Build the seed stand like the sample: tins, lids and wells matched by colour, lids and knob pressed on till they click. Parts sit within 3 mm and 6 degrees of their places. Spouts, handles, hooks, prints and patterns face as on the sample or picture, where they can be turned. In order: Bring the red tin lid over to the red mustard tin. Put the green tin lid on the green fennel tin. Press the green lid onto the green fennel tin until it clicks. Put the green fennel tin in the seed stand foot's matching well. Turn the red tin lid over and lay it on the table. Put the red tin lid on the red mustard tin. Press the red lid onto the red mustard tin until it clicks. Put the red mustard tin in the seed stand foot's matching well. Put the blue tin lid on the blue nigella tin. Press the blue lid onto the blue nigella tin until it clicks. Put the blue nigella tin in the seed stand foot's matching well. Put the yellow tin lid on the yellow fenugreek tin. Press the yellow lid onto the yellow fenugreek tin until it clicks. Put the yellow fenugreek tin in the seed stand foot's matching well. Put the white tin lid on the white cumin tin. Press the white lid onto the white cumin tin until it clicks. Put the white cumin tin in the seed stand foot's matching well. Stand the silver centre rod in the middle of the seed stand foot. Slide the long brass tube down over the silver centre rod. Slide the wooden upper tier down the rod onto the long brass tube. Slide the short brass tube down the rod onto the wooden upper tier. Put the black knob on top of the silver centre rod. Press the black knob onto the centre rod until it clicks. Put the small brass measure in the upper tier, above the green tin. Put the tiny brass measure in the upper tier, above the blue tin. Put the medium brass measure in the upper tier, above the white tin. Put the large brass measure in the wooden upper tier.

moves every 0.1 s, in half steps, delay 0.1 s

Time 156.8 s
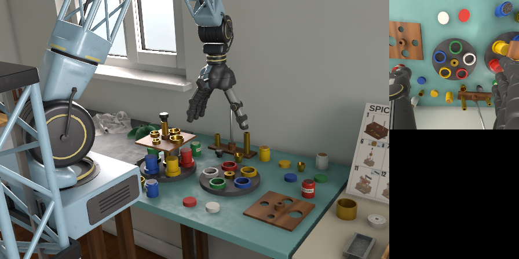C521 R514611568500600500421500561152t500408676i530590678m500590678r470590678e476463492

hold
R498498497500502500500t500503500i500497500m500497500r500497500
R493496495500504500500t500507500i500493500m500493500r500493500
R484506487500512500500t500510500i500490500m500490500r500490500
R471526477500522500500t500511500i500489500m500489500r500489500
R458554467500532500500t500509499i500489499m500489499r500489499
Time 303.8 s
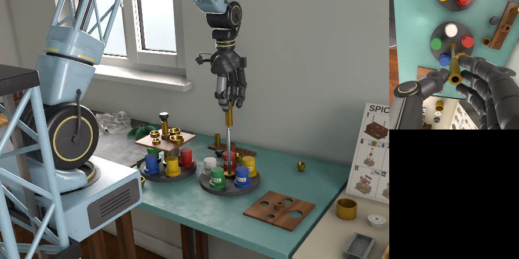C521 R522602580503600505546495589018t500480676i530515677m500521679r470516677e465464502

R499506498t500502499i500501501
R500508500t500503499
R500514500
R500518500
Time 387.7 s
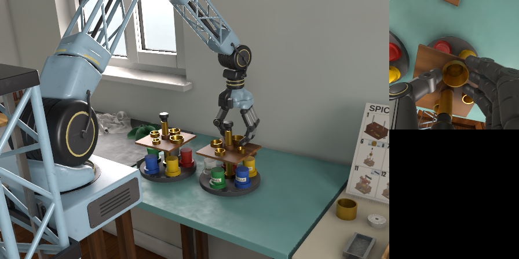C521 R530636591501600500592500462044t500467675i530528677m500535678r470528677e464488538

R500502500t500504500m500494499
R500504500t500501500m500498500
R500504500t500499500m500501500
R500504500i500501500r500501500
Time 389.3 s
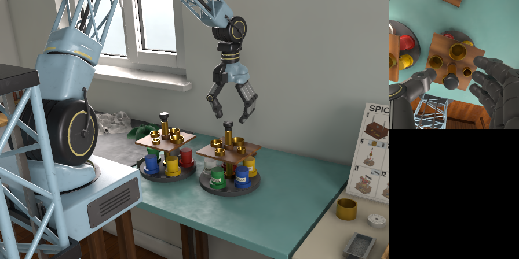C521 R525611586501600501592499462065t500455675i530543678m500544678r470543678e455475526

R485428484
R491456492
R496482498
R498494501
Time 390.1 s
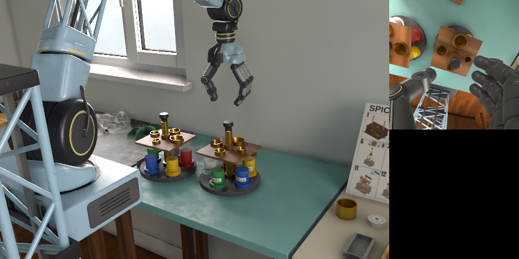C521 R522597584500600500592500462065t500455675i530543678m500544678r470543678e450467517

hold
hold
hold
hold
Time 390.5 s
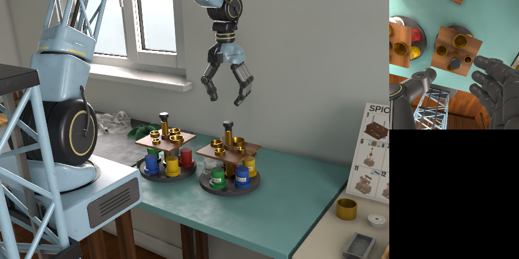C521 R522597584500600500592500462065t500455675i530543678m500544678r470543678e450467517

done
